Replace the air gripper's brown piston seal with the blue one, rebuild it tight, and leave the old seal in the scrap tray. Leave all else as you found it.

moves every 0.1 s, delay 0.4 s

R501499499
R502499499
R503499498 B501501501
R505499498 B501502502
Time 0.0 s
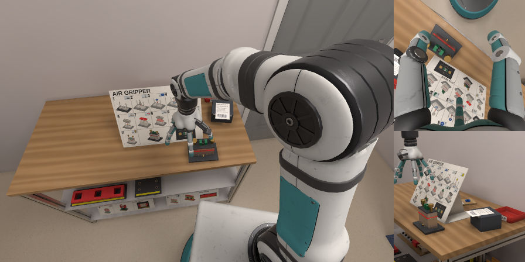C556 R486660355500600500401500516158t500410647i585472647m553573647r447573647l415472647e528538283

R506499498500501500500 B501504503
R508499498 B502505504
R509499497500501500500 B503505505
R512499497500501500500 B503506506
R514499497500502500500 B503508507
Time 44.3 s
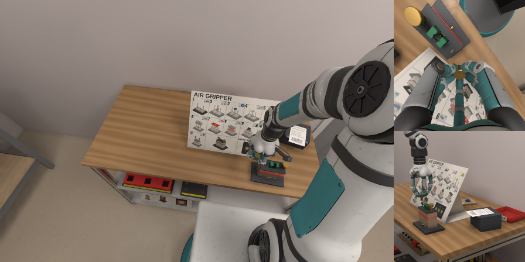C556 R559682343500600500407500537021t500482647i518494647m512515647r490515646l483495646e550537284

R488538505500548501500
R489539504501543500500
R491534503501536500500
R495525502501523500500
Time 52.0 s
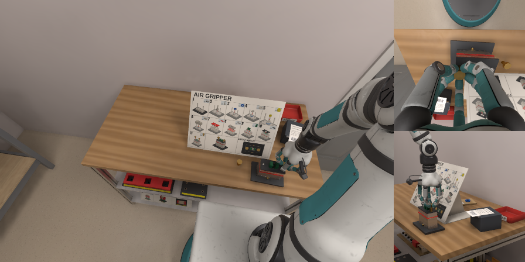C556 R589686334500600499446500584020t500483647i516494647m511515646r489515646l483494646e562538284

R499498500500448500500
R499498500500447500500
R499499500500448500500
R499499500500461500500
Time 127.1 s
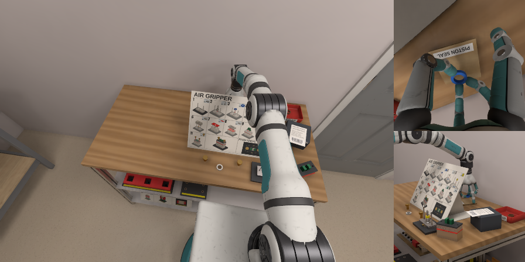C556 R546711437501600503511497599026t500479631i590471645m512517632r488516632l409470644e546609340

R507483498
R513468497499502501500
R516456495497503501500
R518447491497503501500
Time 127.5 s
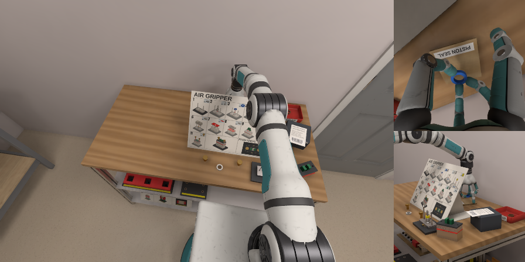C556 R547710437501600503511497599026t500479631i590471645m512517632r488516632l411471645e546608340

R518444488498502501500
R516442485
R514443482499501500500
R513443480
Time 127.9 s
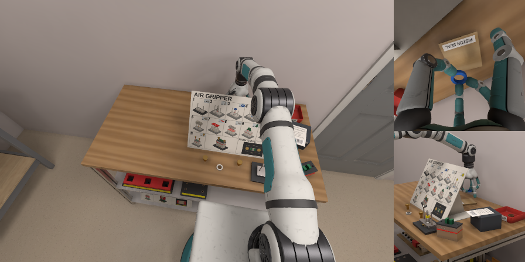C556 R551698436500600501514499599026t500479631i590471645m512517632r488516632l411471645e548601339

R512444478500500500500
R511446473
R511449468
R511456461500500499500
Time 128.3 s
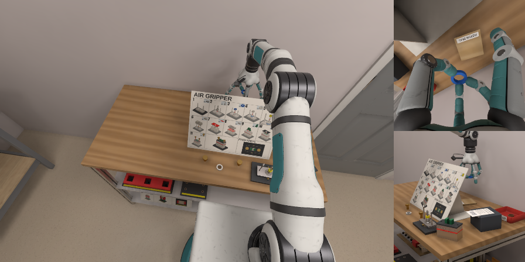C556 R557675431499600500516500599026t500479631i590471645m512517632r488516632l411471645e551582333

R510466453
R509482446500500500500
R508498442
R507511442
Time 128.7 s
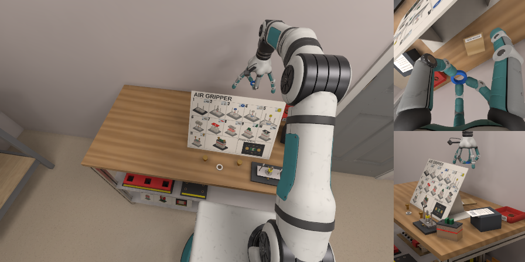C556 R562652420499600501516500599026t500479631i590471645m512517632r488516632l411471645e553564321

R507519444
R508525446499501500500
R509529448
R510532450500501500500
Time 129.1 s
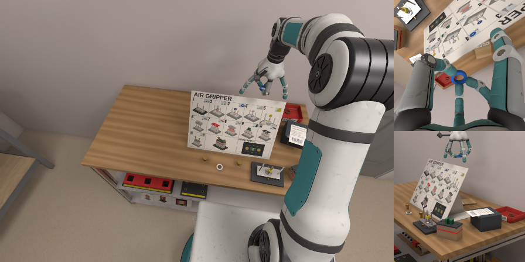C556 R566644398500600502516498599026t500479631i590471645m512517632r488516632l411471645e552546302

R511534451500501500500
R511536453499502500500
R512537455
R512538455499501500500
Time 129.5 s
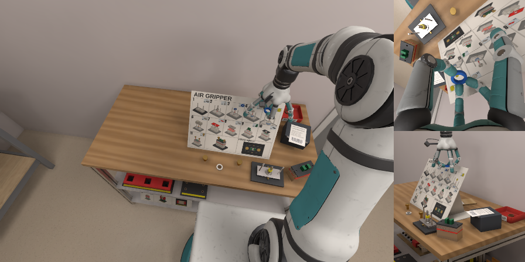C556 R569654375500600501517499599026t500479631i590471645m512517632r488516632l411471645e552539289

R511538456499501500500
R511537458
R510534463500501499500
R506527476500501499500
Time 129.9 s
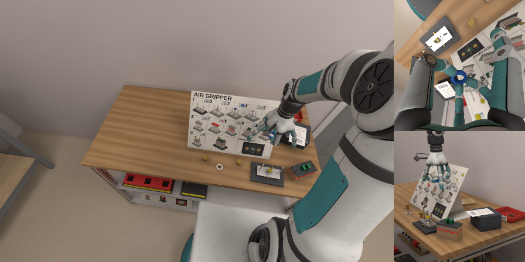C556 R574672353499600501519499598026t500479631i590471645m512517632r488516632l411471645e555537284

R503519489
R501510497
hold
hold
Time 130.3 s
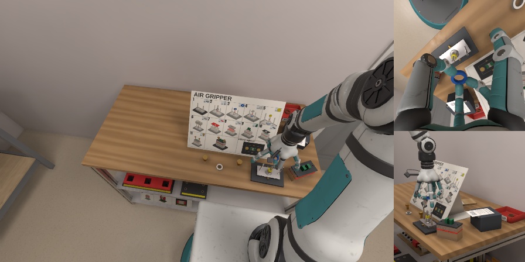C556 R578686338500600500520500598026t500479631i590471645m512517632r488516632l411471645e558538286

hold
hold
hold
R501499500
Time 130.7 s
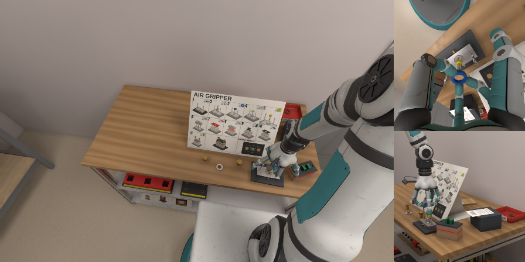C556 R578692336500600500520500598026t500479631i590471645m512517632r488516632l411471645e560540289

hold
hold
hold
R500506499
R500513499
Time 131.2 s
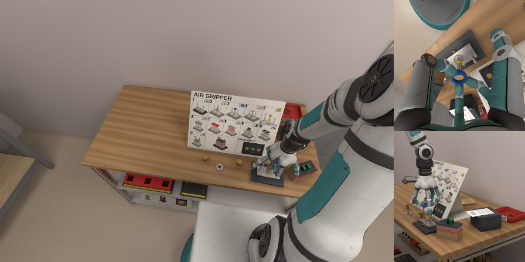C556 R578691336500600500520500598026t500479631i590471645m512517632r488516632l411471645e560540289

R500518499
R500520499
R500519498
R500515498
R500508499
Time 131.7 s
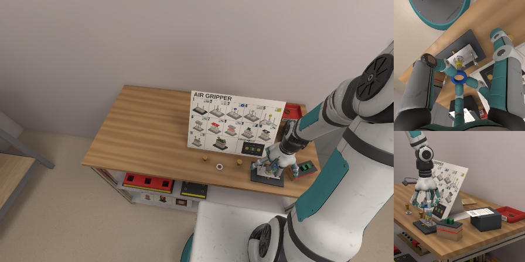C556 R578695336500600500521500598026t500479631i590471645m512517632r488516632l411471645e562543294

R500502499
hold
hold
R501502499
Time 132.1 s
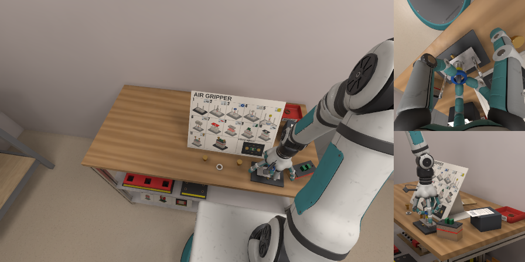C556 R578702336500600500520500598026t500479631i590471645m512517632r488516632l411471645e563546298

R501505498
R501506498
R501506499
R500506499
R500506499
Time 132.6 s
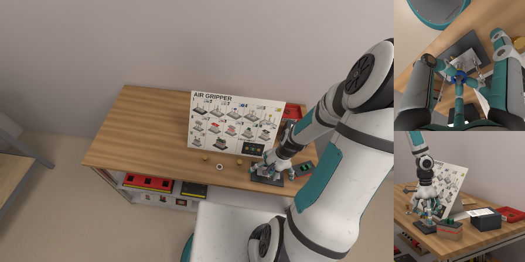C556 R578703336500600500521500598026t500479631i590471645m512517632r488516632l411471645e564547300

R500506499
R501506499
R500506499
R500506499
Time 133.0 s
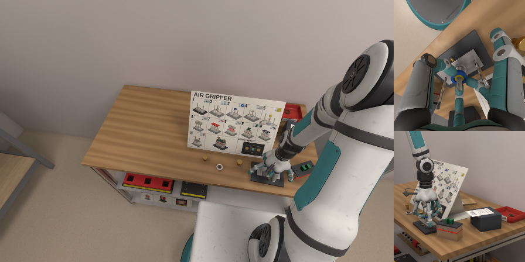C556 R578707336500600500521500598026t500479631i590471645m512517632r488516632l411471645e565549303

R500506499
R500505498
hold
hold
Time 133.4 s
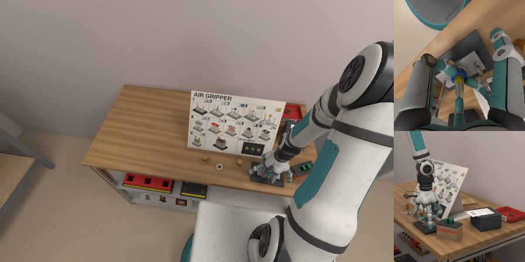C556 R578710336500600500521500598026t500479631i590471645m512517632r488516632l411471645e566551305

R500500499
hold
Rt500503498m498498499r502497498
Rt500501500m499499500r501499500
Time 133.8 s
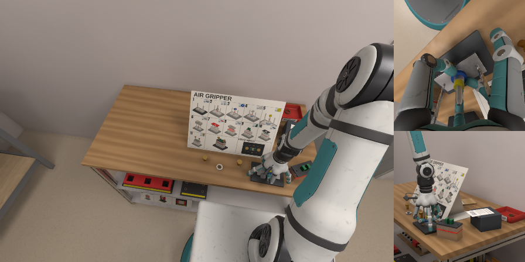C556 R578711336500600500521500598026t500479631i590471645m512517632r488516632l411471645e566552306

Rt500499500m500501500r500501500
hold
R501499499t500499500m501501500r499501500
R501493499t500499500m501501500r499501500
R500486499t500497500m502503500r498503500
R500477499t500494500i508498496m504505500r496505500l492497496
R500470499t500495500i515495491l487496492
R501467499i516495490r498503500l487496492
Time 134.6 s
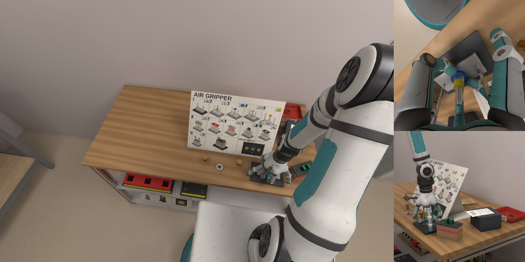C556 R578711336500600500521500598028t500477632i590471645m513518632r487518632l411471645e567552306

R500468499i514495490l487496491
R494472501t500500501i510497492l490497493
R486477502i507498494l492497494
R471483504l494498495
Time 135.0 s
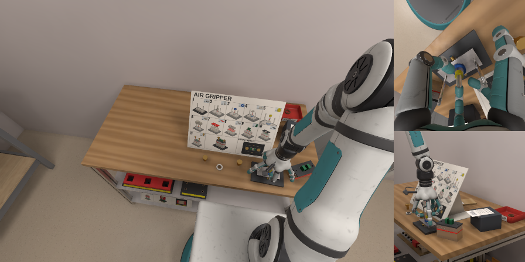C556 R578701336500600500521500598040t500472632i599468640m516522632r484522632l403468641e562544295

R456487506500499500500i502499498
R447492508
R443496509500498501500
R443505509l499500499
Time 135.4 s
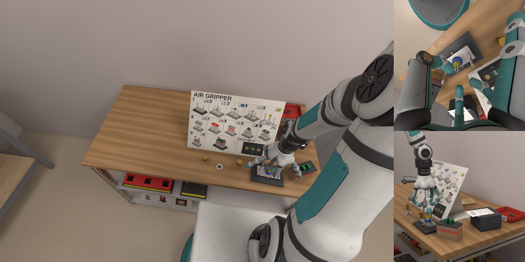C556 R575691336500600500521500598041t500471633i610464631m517523632r483523632l391465633e558540289

R446515508500499501500
R452528508500499501500
R457538507
R464541505500499501500
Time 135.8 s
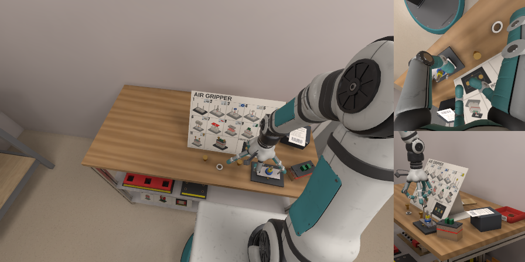C556 R554687340501600500519500598041t500471633i612463629m517523632r483523632l388464630e549538286

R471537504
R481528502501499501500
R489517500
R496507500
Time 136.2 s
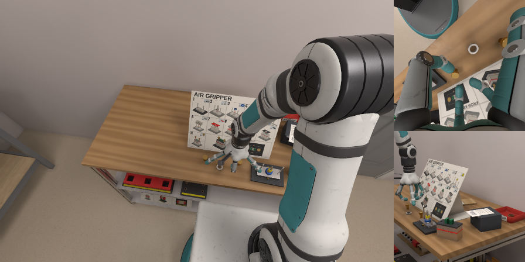C556 R533698343501600499518500598041t500472633i612463629m517523632r483523632l387464629e539544298

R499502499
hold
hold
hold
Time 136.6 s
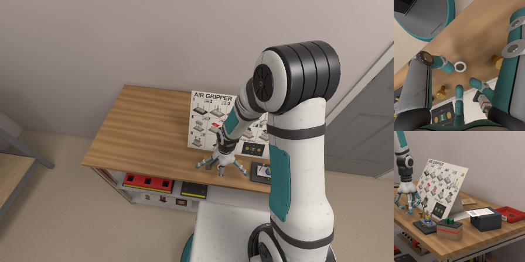C556 R524710344501600500517500599041t500472633i612463629m517523632r483523632l387464629e532552309

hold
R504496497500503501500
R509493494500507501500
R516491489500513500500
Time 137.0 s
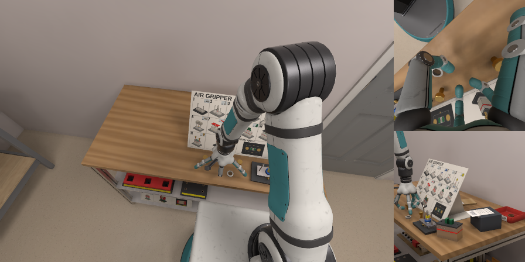C556 R523711345500600500517500599041t500472633i612463629m517523632r483523632l387464629e532553309

R522491484500519500500
R525497481500522500500
R525505481500522500500
R518508486500516499500
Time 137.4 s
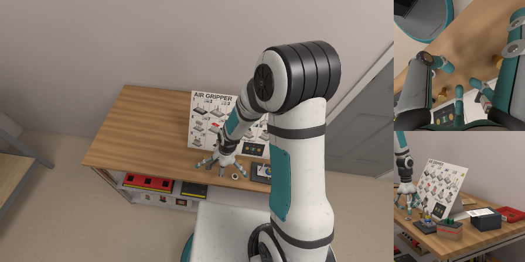C556 R525710343500600500521500598041t500472633i612463629m517523632r483523632l387464629e533552308

R511507491500509499500
R505503496500504500500
hold
R501499499
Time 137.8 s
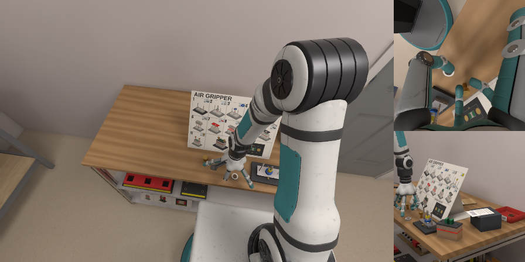C556 R534709337499600500549500587041t500472633i612463629m517523632r483523632l387464629e539549306

hold
R501500499
R503502498500496500500
R505505496500491500500
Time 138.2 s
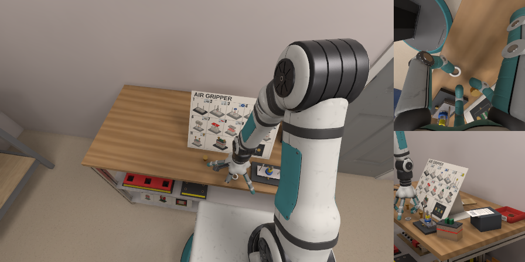C556 R537711335500600500557500582041t500472633i612463629m517523632r483523632l387464629e540550307

R507510495500486500500
R508514495500484500500
R506515496500489500500
R503512498
R501509498
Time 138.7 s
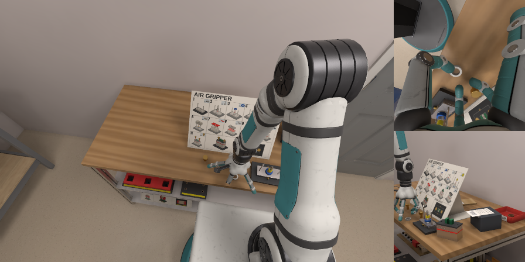C556 R538713334500600500549500587041t500472633i612463629m517523632r483523632l387464629e541552310

R500507498
hold
hold
Rt500502500m499499500r501499500
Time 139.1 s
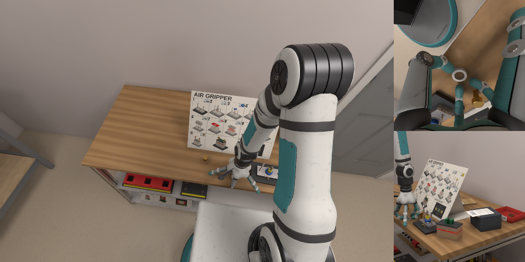C556 R540718333500600499538501593041t500472633i612463629m517523632r483523632l387464629e541555314

R501500499501499500500t500505500m497497500r503497500
hold
R501500499500501500500t500504501m498497501r503497501
Rt500503501m498496501r502496501
Rt500503501m498496501r502496501
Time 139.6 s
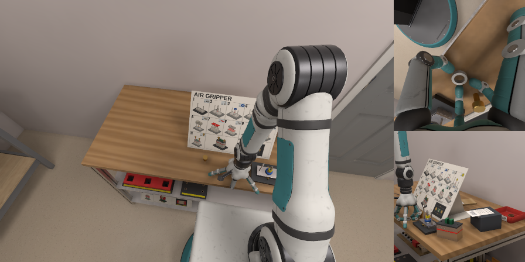C556 R540720333500600500538500593040t500472632i612463629m517523632r483523632l387464629e541557315

Rt500504500m497496500r503496500
Rt500500499m500500499r500499499
Rt500502498i499501501m499499498r501498498l502500502
R501498498t500504497i495502504m498497497r502497497l506502505
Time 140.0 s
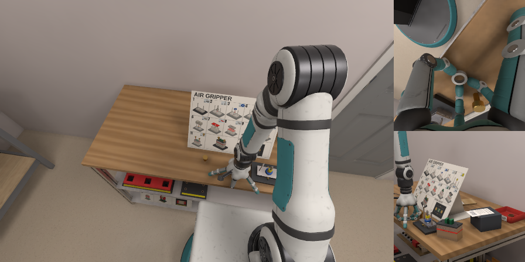C556 R540720333500600500538500593030t500478632i612463629m514519632r487519633l387464629e541557315

R501494498t500505497i494502505m497496497r503496497
R501489499i494502505m497496498l506502505
R501485499i494502505l506502505
R501485499i494502505l506502505
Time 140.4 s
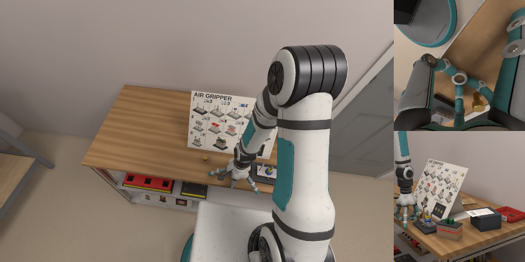C556 R540720333500600500538500593027t500479632i612464630m513518632r487517632l388464630e541557315

R500487499i494502504l506502504
Ri494502504l506502504
R501497499i493502504l507502504
Ri493502504l507502504
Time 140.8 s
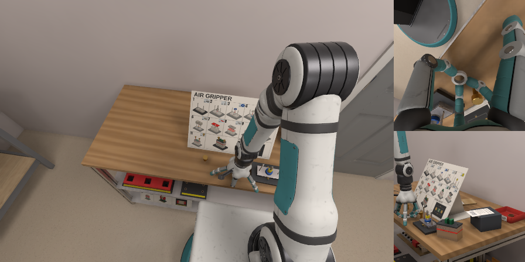C556 R540715333500600500538500593026t500479632i605466636m513517632r488517632l395466636e542553312

Ri493502504l507502504
R501498499i494502503l506502503
R503493499
R506486499500499500500i497501502l503501501
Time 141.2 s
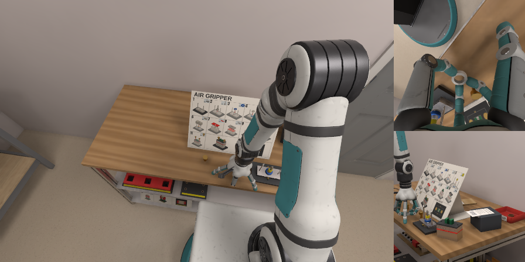C556 R540713333500600500538500593026t500479632i597469641m513517632r488517632l403469641e542551309

R511474500500498500500
R517462501500498500500
R523454501500497500500
R528452501500496500500
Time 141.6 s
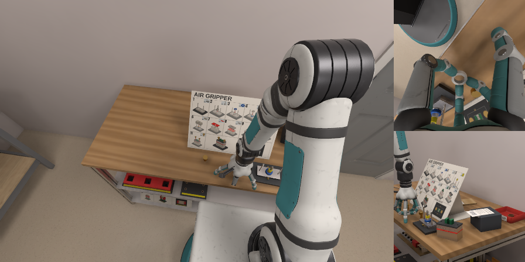C556 R541711333500600500538500593026t500479632i591471644m513517632r488517632l410471644e542550308

R533459501500496500500
R538471502500495500500
R544487503499494500500
R548500504499494499500
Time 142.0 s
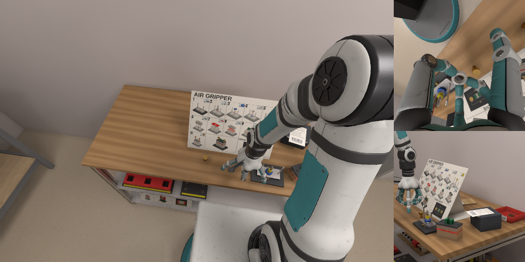C556 R548694334500600500534500594026t500479632i590471645m513517632r488517632l411471645e546541293

R545509503499495499500
R537513502500495499500
R523515501
R510514500
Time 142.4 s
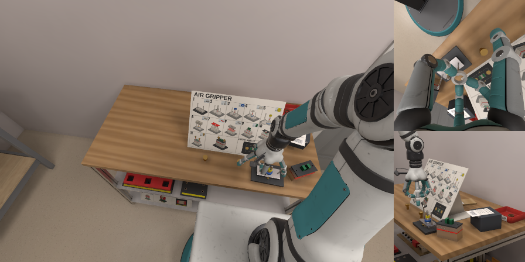C556 R565684335499600500526500596026t500479632i589471645m513517632r488517632l411471645e552536281

R503509499
hold
hold
hold
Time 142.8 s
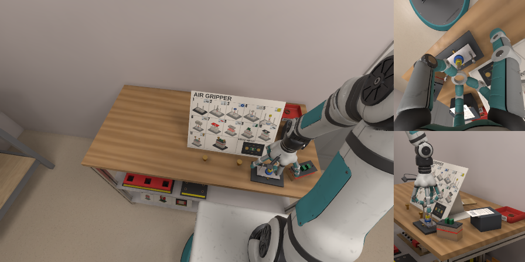C556 R578690336500600500521500598026t500479632i589471645m513517632r488517632l411471645e559539287

R500505499
R500512499
R500518499
R500520499
R500519499
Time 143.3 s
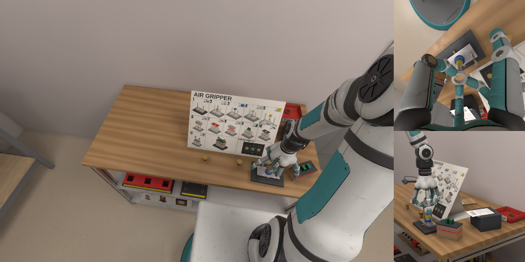C556 R578691336500600500521500598026t500479632i589471645m513517632r488517632l411471645e560540289

R500515499
R500508499
hold
hold
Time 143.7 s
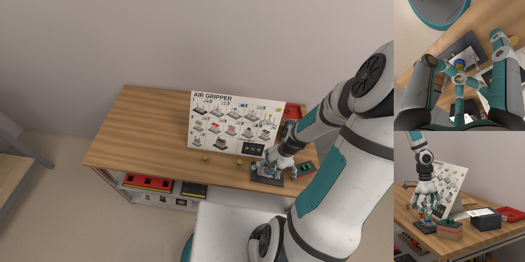C556 R578698336500600500521500598026t500479632i589471645m513517632r488517632l411471645e562544295

hold
hold
R501502498
R501504498
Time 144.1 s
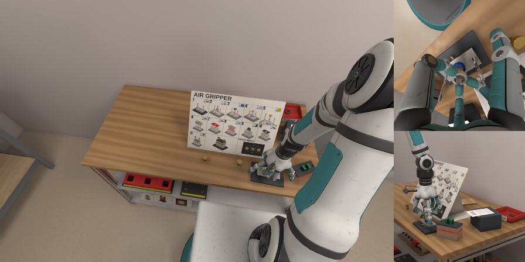C556 R578703336500600500521500598026t500479632i589471645m513517632r488517632l411471645e563546299

R501506498
R501506499
R500506499
R500505499
